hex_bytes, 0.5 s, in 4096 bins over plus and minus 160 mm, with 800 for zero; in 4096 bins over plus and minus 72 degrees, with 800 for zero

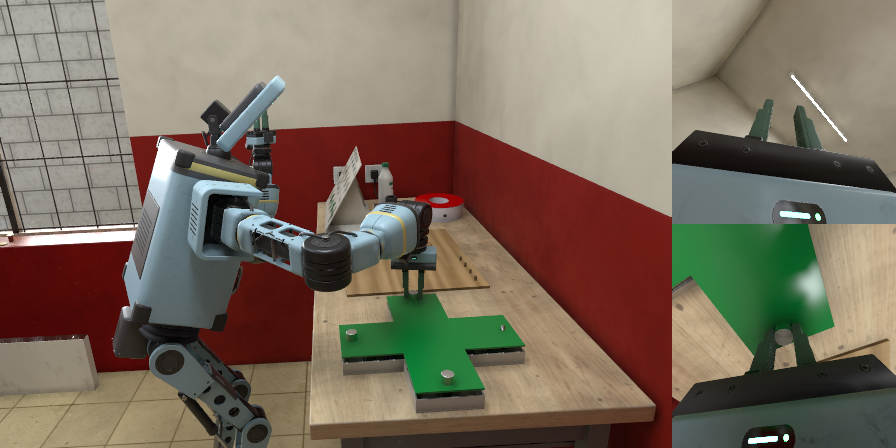R 171 571 1122, 0 100 -1, -99 0 17, 24. L -281 157 1797, 5 -100 7, -55 -8 -83, 30. Base. Camera 635, -1 32 95, 100 5 0

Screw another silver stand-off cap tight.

8067F47F78068061ACA58800800800800800800B9D800800800
